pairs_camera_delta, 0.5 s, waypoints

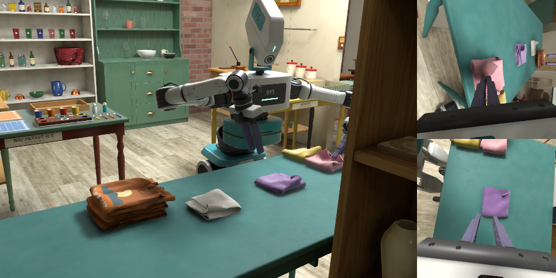R 170 35 1375, 29 88 37, 55 16 -82, 36. L 538 75 1627, -61 77 -18, -56 -59 -58, 5. Base. Camera 1350, 2 -96 -29

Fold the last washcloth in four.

R: position x=+0 y=+0 z=+0 | L: position x=+0 y=-2 z=-2 grip=+31 | base forward=+0 left=+0 turn_left=+0.0
